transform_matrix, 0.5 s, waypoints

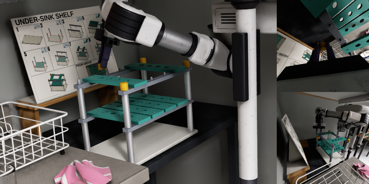R 674 113 1127, 16 30 -94, -90 44 -1, 22. Base. Camera -420 1151 1406, 65 -72 -25, -75 -65 -9
matrix: -0.412 -0.898 0.157 0.674 -0.846 0.441 0.301 0.113 -0.339 -0.009 -0.941 1.127; gripper: 0.022
base: 0.000 0.000 0.000

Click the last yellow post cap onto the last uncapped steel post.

matrix: -0.128 -0.990 0.052 0.637 -0.932 0.138 0.335 0.231 -0.339 -0.006 -0.941 1.158; gripper: 0.000
